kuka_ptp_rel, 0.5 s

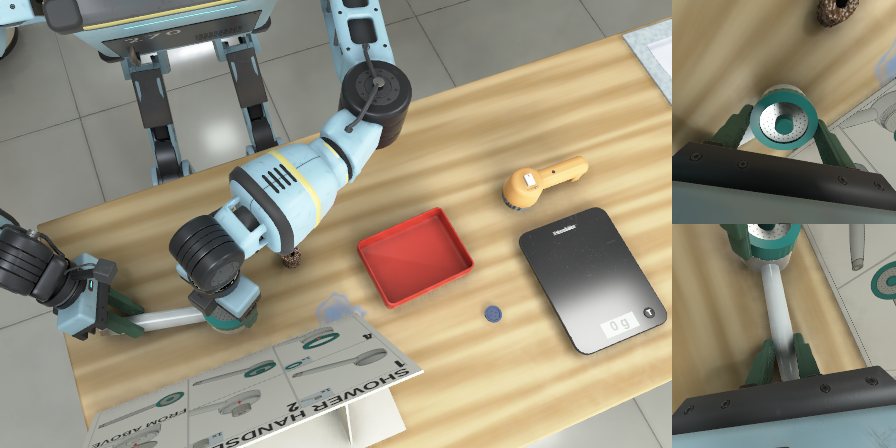R joints 81 47 -45 110 -106 75 -41, 553 -182 24, 30 49 -82, 95 -10 29, 26. L joints 123 1 -88 66 -92 92 -167, 572 -38 49, 1 0 -100, 79 61 1, 79. Torso joints 315. Base. Camera 874 6 997, -37 15 -92, 28 96 4

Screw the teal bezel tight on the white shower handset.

R: GRIP(0.0)
L: PTP_REL {A1 -0.14, A2 0.09, A3 0.21, A4 -0.16, A5 0.19, A6 -0.07, A7 -0.43}
L: GRIP(94.0)
